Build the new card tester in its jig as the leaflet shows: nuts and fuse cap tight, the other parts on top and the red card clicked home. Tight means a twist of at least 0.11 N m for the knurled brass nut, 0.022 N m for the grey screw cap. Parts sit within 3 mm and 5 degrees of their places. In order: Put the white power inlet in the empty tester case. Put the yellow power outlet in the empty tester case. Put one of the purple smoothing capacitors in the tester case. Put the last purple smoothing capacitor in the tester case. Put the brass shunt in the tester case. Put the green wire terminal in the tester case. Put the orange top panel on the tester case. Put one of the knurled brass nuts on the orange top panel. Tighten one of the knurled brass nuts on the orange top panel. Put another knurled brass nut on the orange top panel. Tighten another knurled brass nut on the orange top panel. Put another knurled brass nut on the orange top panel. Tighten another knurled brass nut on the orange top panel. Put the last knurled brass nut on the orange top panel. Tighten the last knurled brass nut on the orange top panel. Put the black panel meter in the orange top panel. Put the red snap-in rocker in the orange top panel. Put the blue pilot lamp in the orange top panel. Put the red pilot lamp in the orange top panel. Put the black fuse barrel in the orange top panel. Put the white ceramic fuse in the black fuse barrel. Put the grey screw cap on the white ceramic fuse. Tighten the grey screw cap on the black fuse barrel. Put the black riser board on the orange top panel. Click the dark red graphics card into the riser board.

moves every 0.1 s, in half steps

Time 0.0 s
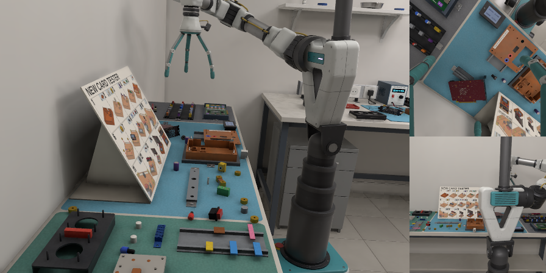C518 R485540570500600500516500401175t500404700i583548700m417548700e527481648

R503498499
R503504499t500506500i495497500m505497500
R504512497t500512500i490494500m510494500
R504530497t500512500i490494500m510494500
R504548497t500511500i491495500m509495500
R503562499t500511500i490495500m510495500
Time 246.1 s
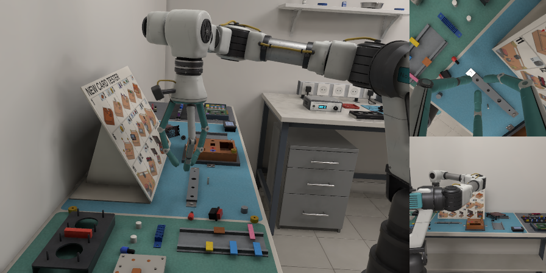C518 R493573426500600500474500597026t500481699i517509700m484510699e522508513

B507536500
B505527500
B503517500
B502508500
hold
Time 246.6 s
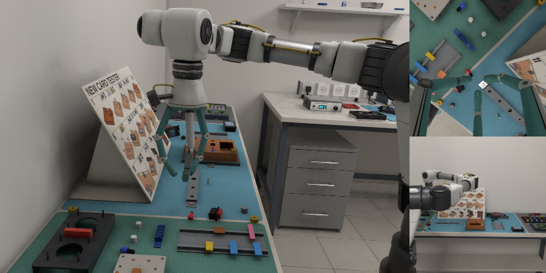C518 R493573415500600500474500597026t500481699i517509700m484510699e522508500

hold
hold
hold
hold
hold
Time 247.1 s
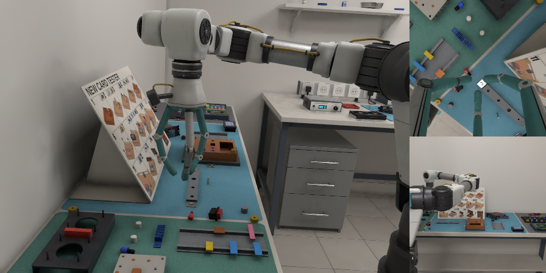C518 R493573416500600499474501597026t500481699i517509700m484510699e522508500

hold
hold
hold
R505484498500494500500
R511472497500486500500
R521470495500468500500
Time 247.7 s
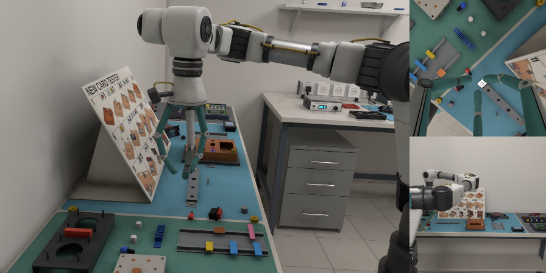C518 R493572416500600500473500596026t500481699i517509700m484510699e522507500

R531482496500450500500
R544498494500426500500
R555510495500408500500
R563516492500394500500
R565518491500388500500
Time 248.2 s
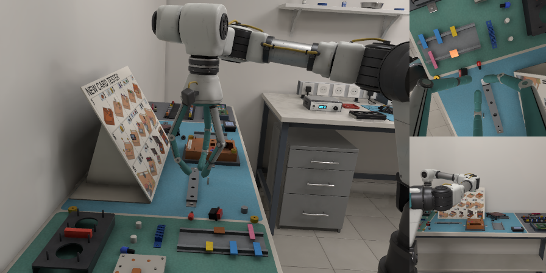C518 R502571415500600500426500567026t500481699i517509700m484510699e522508501

R565516491500386500500e503510508
R567516492500386500500
R567518492500384500500
R568518490500384500500
R567518492500384500500
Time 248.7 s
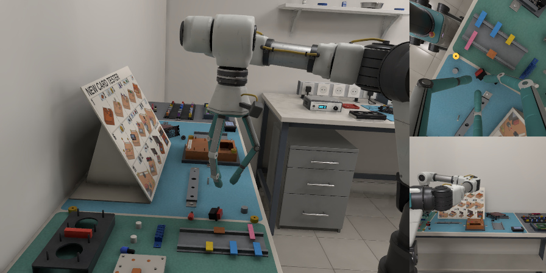C518 R516575414500600500401500488026t500481699i517509700m484510699e522510502

R565516491500384500500
R565518491500386500500e499510497
R564518490501392498500
R556516493503406499500
R547516493500422500500
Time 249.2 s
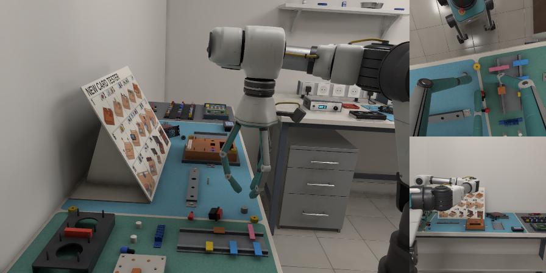C518 R528579412500600500435500424026t500481699i517509700m484510699e522513500

R532524494500444500500
R522528496500464500500
R513522498
R505510498
R503502499
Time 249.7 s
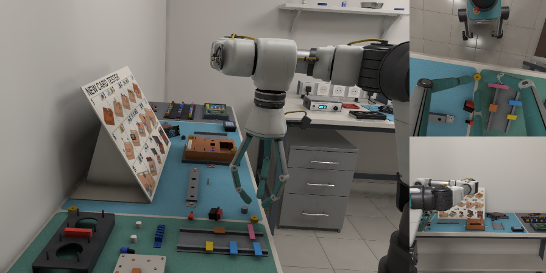C518 R533584411500600500464500407026t500481699i517509700m484510699e521516499

hold
hold
hold
R501510498
R501524498
R500536500
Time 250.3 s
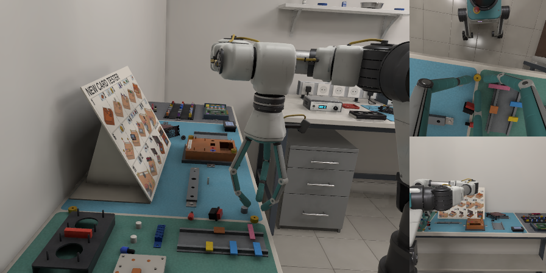C518 R533585411500600500464500407026t500481699i517509700m484510699e521517499

R500540500
R503538499
R503534499
R504526497
R501518498
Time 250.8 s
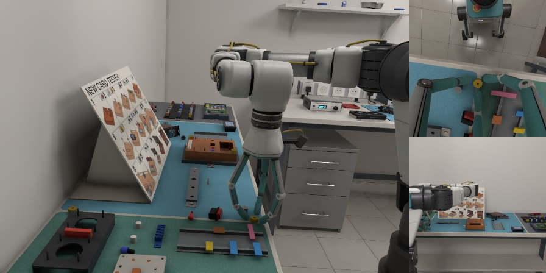C518 R533594412500600500464500407026t500481699i517509700m484510699e521521499

R501510498
hold
hold
hold
Rt500504500i495498500m504498500
hold
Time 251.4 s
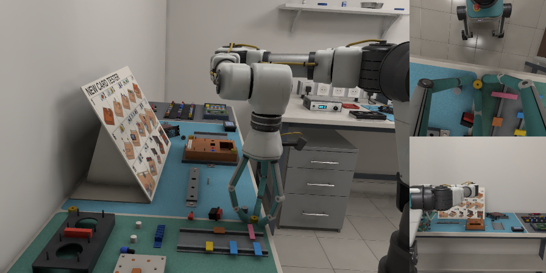C518 R533595412500600500464500407022t500483699i515509700m485509699e522522499

Rm504498500
Rt500504500i496498500m503498500
Rt500501500i497498499m502498499
Rt500505498i491495497m507495497
R503496499t500505498m508495497
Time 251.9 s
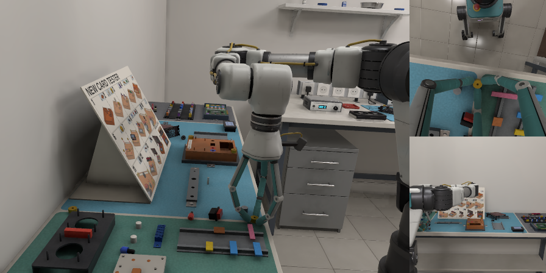C518 R533595412500600500464500407013t500486699i511507699m489506699e522522499

R504492497t500506498
R504484497
R504478497i493495497m507497498
R503476499
R503478499
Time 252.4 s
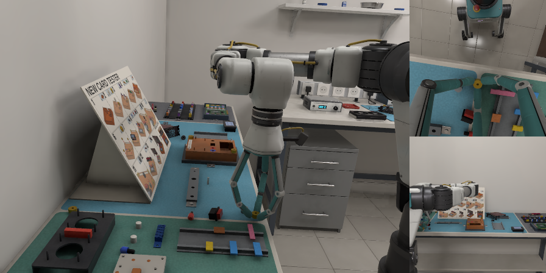C518 R533592412500600500464500407013t500487698i511506699m489506699e521521499

R501484498
hold
hold
hold
R503490499
R503480499
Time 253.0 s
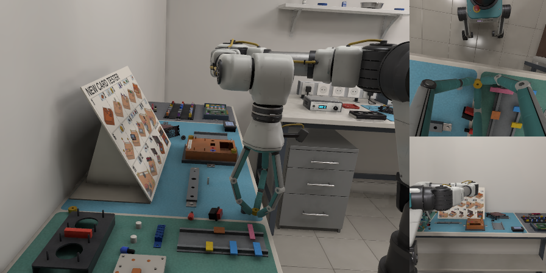C518 R533590412500600500464500407013t500487698i511506699m489506699e521520499

R503462499
R503448504500502500500e503470511
R501438519500506500500
R500436538500512500500
R499444567500520500500
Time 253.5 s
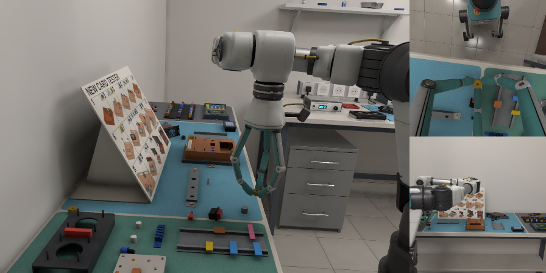C518 R533580414500600500461500408013t500487698i511506699m489506699e522514502

R496458590500528500500
R494476612501534498500
R493488625501538498500
R493496630501540498500e600502629
R494498632502542501500
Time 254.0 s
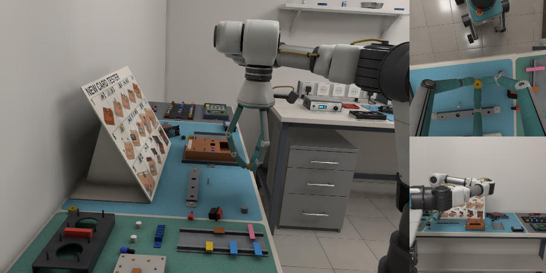C518 R531575438501600499440500420013t500487698i511506699m489506699e537513526

R492498631502542501500
R494498632502542501500
R492498631501542498500
R494498632501542498500
R492498631502540501500
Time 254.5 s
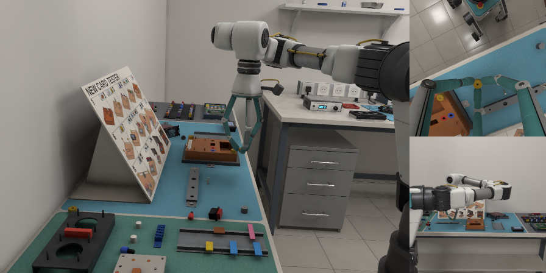C518 R529575469501600499417500445013t500487698i511506699m489506699e563514548

R492498631502540501500
R495498631502540501500
R495496631501542498500
R492496631503542499500
R492496631503542499500e598504524
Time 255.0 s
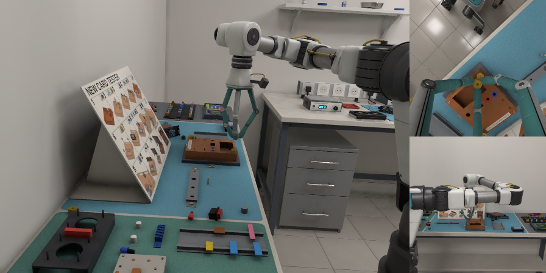C518 R527575498501600499404501473013t500487698i511506699m489506699e589514558

R492498627502540501500e588508517
R493502621502538501500
R496516604502532501500
R498530582502526501500
R497538553502516501500
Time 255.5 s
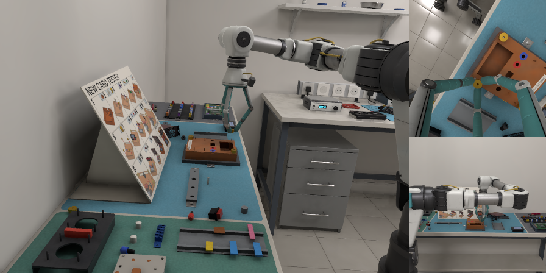C518 R526579521501600499400501497013t500487698i511506699m489506699e605515560

R500534530502510501500m508498498
R501522512
hold
hold
hold
R503498495i491495497m506496497
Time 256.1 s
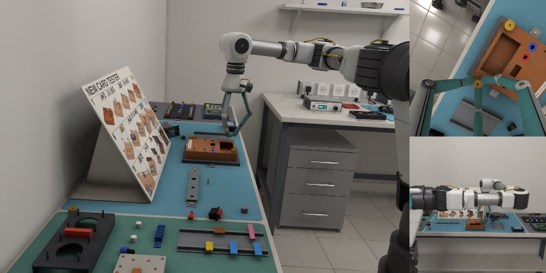C518 R526583524500600500400500500013t500487698i512506699m490507699e607515560

R505498491
R506500488
R508500484
R508500484
R506500488
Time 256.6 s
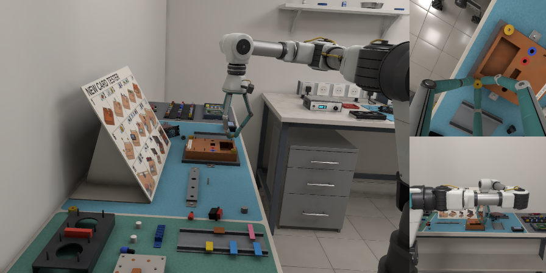C518 R526583522500600500400500500013t500487698i511506699m489506698e607515560

R505500494498500499500
R504502497
R501502498
hold
hold
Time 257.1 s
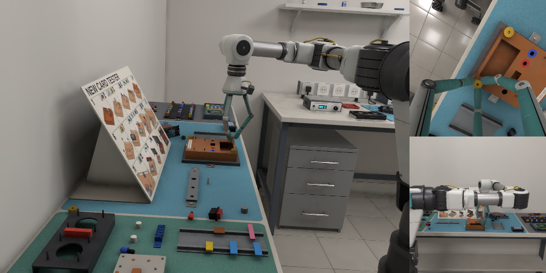C518 R527584522501600499400501500013t500487698i511506699m489506698e607515560

R504498497
hold
R505498498
hold
R504498500
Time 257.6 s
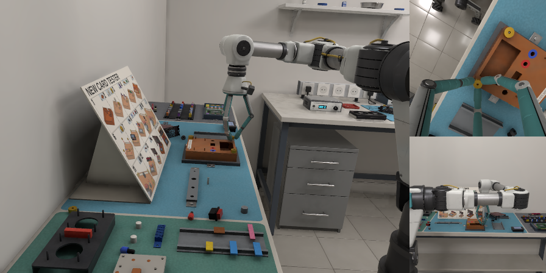C518 R527584522501600499400501500013t500487698i511506699m489506698e607515560

R502498501
R500498500
hold
R502500496
R502502496
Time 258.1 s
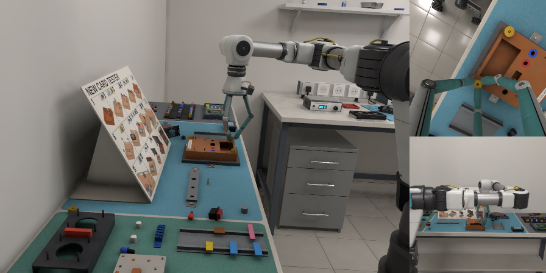C518 R527584522501600499400501500013t500487698i511506699m489506698e607515560

R504502497
R504502497
R503502499
hold
R501500498
hold
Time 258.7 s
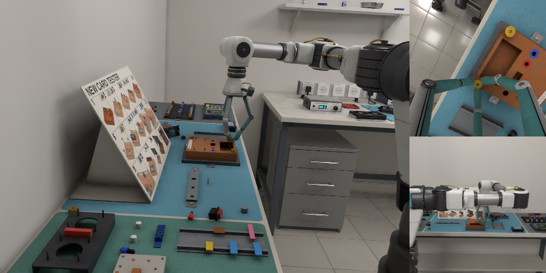C518 R527585522501600499400501500013t500487698i511506699m489506698e607515560

hold
R501498498502524501500
R501498498502552501500
R501498498500588500500e504502500
R503498499500614500500
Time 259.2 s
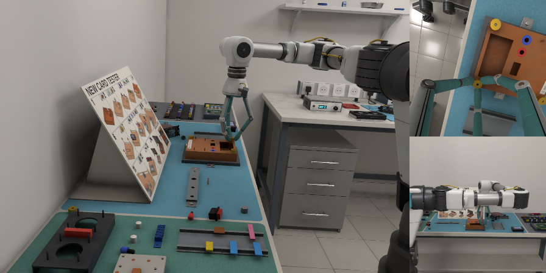C518 R527585522501600499406501533013t500486698i511506699m490506698e607515560

R503498499501628498500
R502498496501634498500e502502501
R502498496501636498500
R502498496502636501500
R501498498502636501500
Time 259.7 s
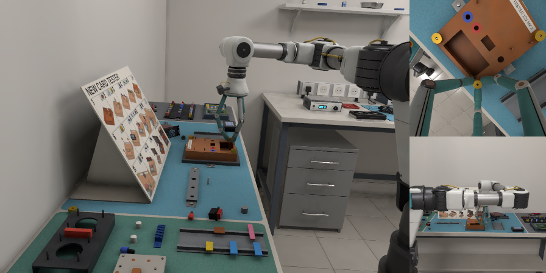C518 R527585522501600499466501594013t500486698i511506699m489506698e607515560

R501498498502636501500e504502500
R501498498500638500500
R501498498501638498500i492497497m506496498
R501498498501636498500e497502501
R504498497501636498500i492499498m506494498
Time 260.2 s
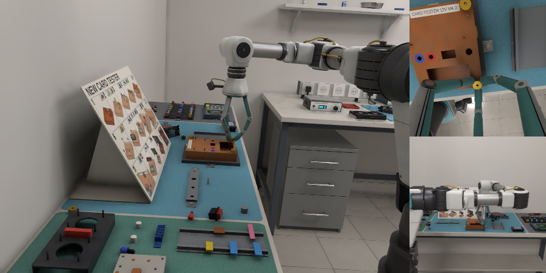C518 R527585522501600499569500573012t500487698i511505699m489508699e607515560

R504498497500636500500t500504499i493500498m505494498
R503500499502636501500t500502500i494501499m504494499
R501498498501636498500e500504500
R501498498501636498500t500503499i493500498m505494498
R502498496501636498500t500504499i493498498m506493498
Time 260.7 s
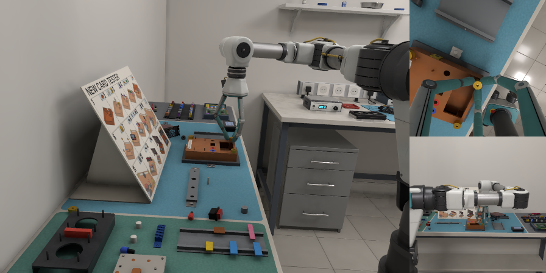C518 R527586522501600499598499481013t500487699i511506699m488507699e607515560

R501498498503636499500t500505498i492498497m507493497
R502498496503636499500t500504499m507492497e502502501
R501498498502636501500i491498497
R501498498500638500500
R501498498500638500500
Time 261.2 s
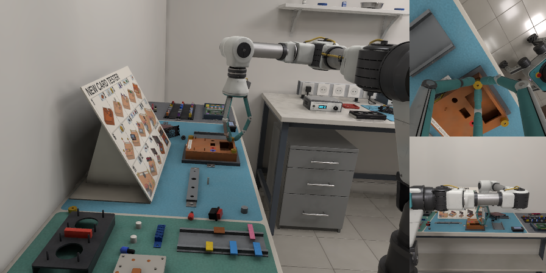C518 R527586522501600499546499411013t500487699i511506699m489507699e607515560

R501498498501638498500e502502501
R501498498501636498500
R500498500501636498500
R500498500502632501500
R500498500502616501500i492499498e504500500
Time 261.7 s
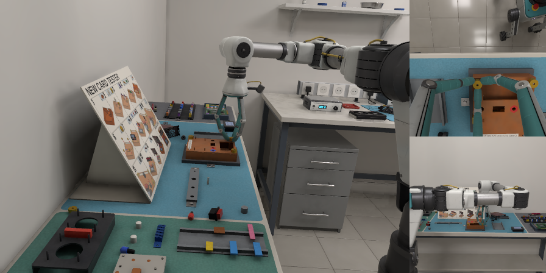C518 R527586522501600499441500419013t500487699i511506699m489507699e607514560

R501498498500594500500
R501498498500558500500
hold
R503498499500508500500
hold
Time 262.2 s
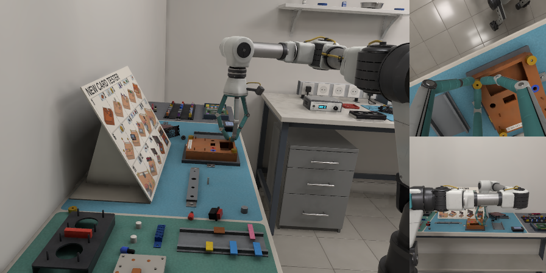C518 R527586521501600499418500443013t500487699i511506699m489506699e607515560

hold
Rt500503499i496500499m504496498
Rt500499500i500499500m500499500
Ri501500500m499500500
Rt500498500i501501500m499501500
R501498498t500498500i502502500m498501500
Rt500498500
Rt500499500
Ri502501500m499501500
R504494497t500499500m499501500
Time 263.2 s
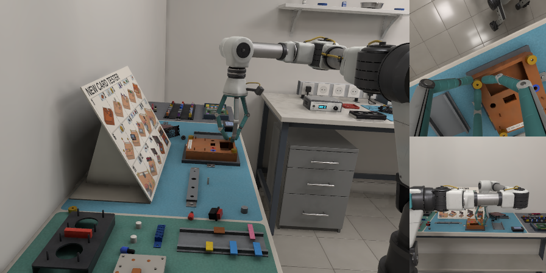C518 R527586522501600499418500443019t500483699i514507699m486508699e607515560

R504488497502500501500i501501500m499501500
R504482497
R504480497
R504482497
hold
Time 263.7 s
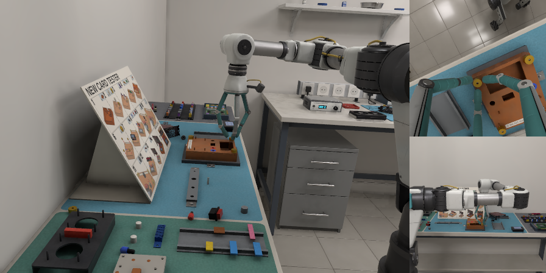C518 R527583521500600500418500443022t500482699i515508699m485509699e607514560

hold
hold
hold
R501498498500476500500t500504500i496498500m504497500
R501498498500446500500
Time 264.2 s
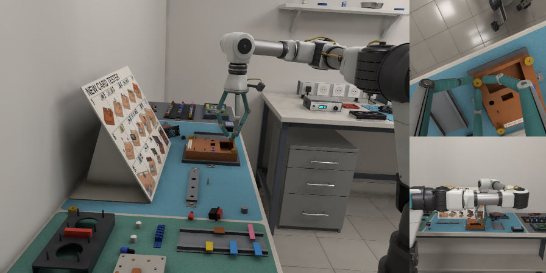C518 R527583521500600500419500441020t500483699i514508699m485508699e607514560

R501498498500410500500i496498500m504498500e504502502
R504496497500384500500t500504500i496498500m504498500
R504496497500368500500i496498500m504498500e504508502
R504498497500362500500t500504500
R501498498499362502500t500501500m502499499
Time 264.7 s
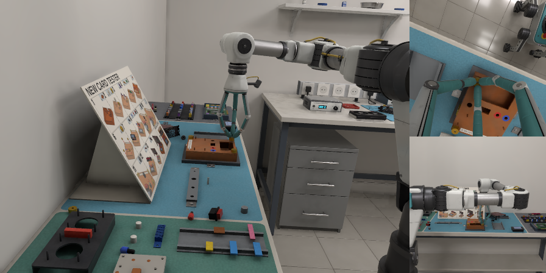C518 R527583521501600500498500400005t500490699i508504699m492504699e607515560

R501498498499362502500t500505498i493496497m507496497
R503496499500360500500t500499500i499500500m501500500e502502501
R504496497502360501500t500503499i496497498m504497498
R504496497502360501500t500504499i494497498m506497498
R504498497500362500500
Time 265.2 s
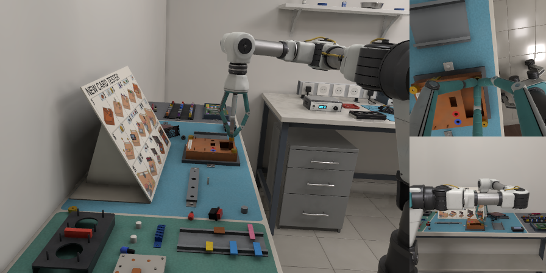C518 R527582521500600500585500447000t500493698i505502698m495502698e607515560

R503498499500362500500i494497498m506497498e504504500
R501498498500360500500t500498501i501501501m499501501
R501498498499360502500t500501500i497499499m503499499
R501496498500360500500m503499499
R503496499500360500500t500500501i502502501m498502501e506500501
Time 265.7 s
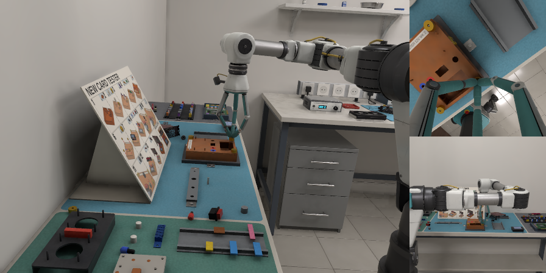C518 R527583522500600500589500545000t500492698i505502698m495502698e607515560

R503496499500360500500i502502501m498502501
R502496496500360500500
R504496497500362500500e502504501
R504498497500362500500
R501498498500362500500
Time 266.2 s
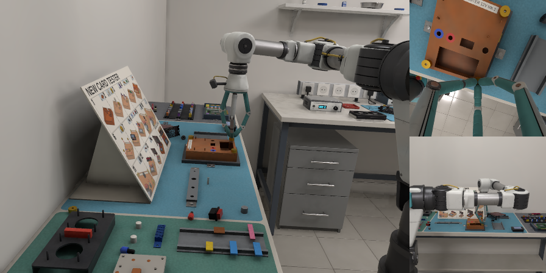C518 R527582521500600500508500600003t500492700i507504699m493504699e607515560

R503500499500360500500
R501498498500360500500e504502500
R503498499500360500500
R503496499500360500500
R502496496500360500500e500504500
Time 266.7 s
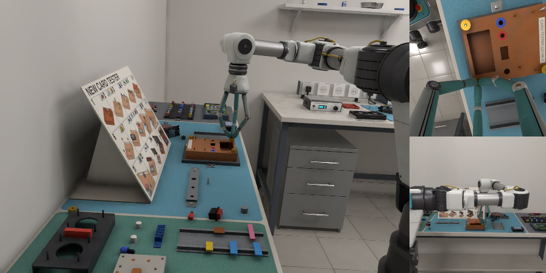C518 R527583522500600500425500566003t500492700i507504699m493504699e607515560

R502496496500364500500
R502496496500382500500
R503500499500406500500
R501504498500442500500
R503510499500476500500
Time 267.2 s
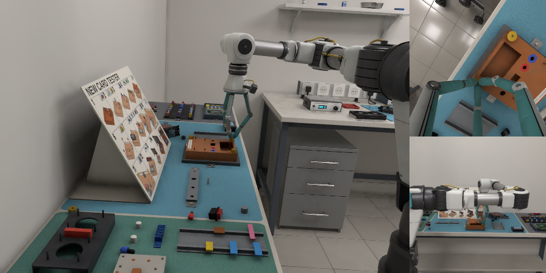C518 R527583521500600500401500489003t500492700i507504699m493504699e607515560

R503510499500516500500
R504508497500550500500
R504508497500588500500e504506500
R504508497500616500500m499500502e504506500
R504508497498634499500t500499500e504506500
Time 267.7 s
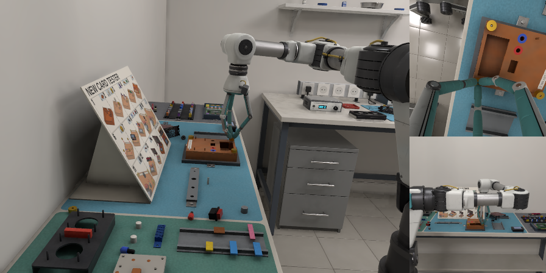C518 R527583522499600500408499538003t500492699i508504699m493504698e607515560

R503508499498640499500e504502500
R504508497498642499500e504500500
R504508497498642499500m498500502e504500500
R504508497498642499500i499500500e504500500
R504508497500642500500m497500503e504500500
